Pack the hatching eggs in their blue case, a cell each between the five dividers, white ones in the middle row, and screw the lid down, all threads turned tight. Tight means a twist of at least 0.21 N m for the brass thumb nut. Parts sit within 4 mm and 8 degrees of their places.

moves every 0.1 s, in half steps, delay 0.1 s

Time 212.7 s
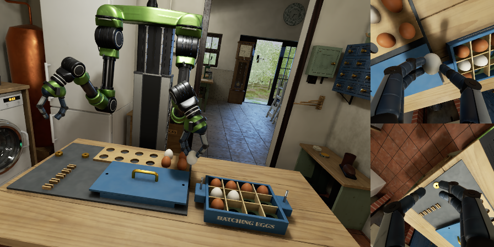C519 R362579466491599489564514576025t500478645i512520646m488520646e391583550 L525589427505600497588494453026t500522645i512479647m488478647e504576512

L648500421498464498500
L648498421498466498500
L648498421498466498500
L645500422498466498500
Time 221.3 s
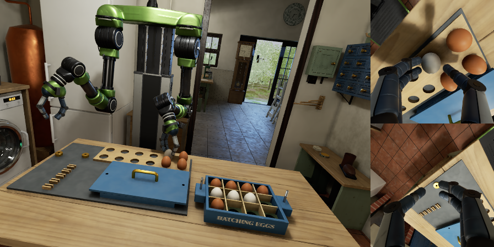C519 R362579466491599489564514576025t500478645i512520646m488520646e391583550 L494609471504600495563493422038t500529645i512473647m488473647e508582565

Lt500496500i500505500m500505500
L500500500t500496500i500505500m500505500
Lt500496500i500505500m500505500
Lt500501500i500505500m500501500
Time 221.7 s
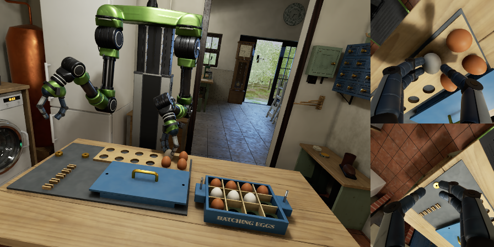C519 R362579466491599489564514576025t500478645i512520646m488520646e391583550 L495610471504600495563493422028t500524645i512479647m488478647e508582565

Lt500498499i500502499m500502499
Lt500495499i500503499m500504499
L500496502t500492498i500504498m500505498
L502474502t500494499m500504499
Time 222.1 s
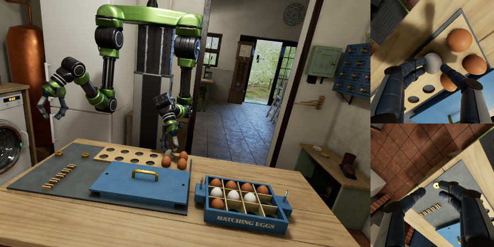C519 R362579466491599489564514576025t500478645i512520646m488520646e391583550 L494610471504600495563493422027t500524645i512480647m488479647e508582565

L504446501m500505499
L518416489500496500500t500494499i500505499
L536400472500490500500
L567408450500482500500t500493498i500506498m500506498
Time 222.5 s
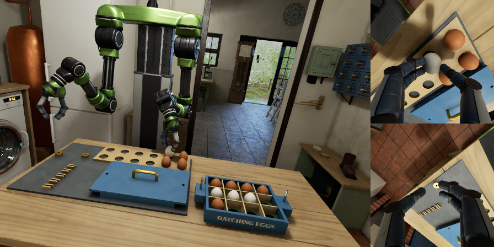C519 R362579466491599489564514576025t500478645i512520646m488520646e391583550 L496601470504600495564493423026t500523645i512480647m488479647e505583559

L593428428500476500500i500507498m500507498
L617454413500472500500t500492498
L629472403500470498500
L635486400500468498500
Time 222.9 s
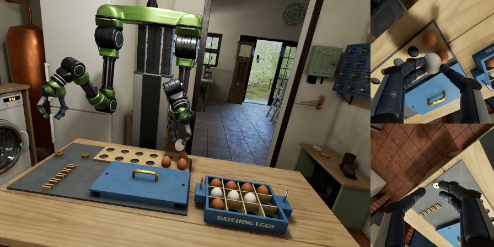C519 R362580466491599489564514576025t500478645i512520646m488520646e391583550 L511589458504600495573494432026t500523645i512480647m488480647e502583541

L638494396498466498500
L640496397498466498500
L641498395498466498500
L641498395498466498500
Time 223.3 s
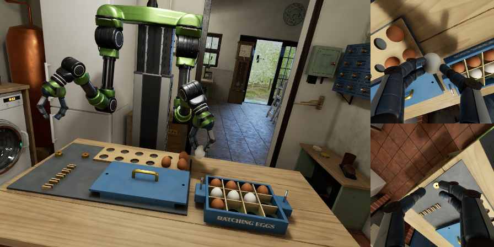C519 R362579466491599489564514576025t500478645i512520646m488520646e391583550 L534588441505600497585494447026t500523645i512480647m488480647e507579522

L639498394498466498500
L639498394498466498500
L639498394498466498500
L639498394498466498500
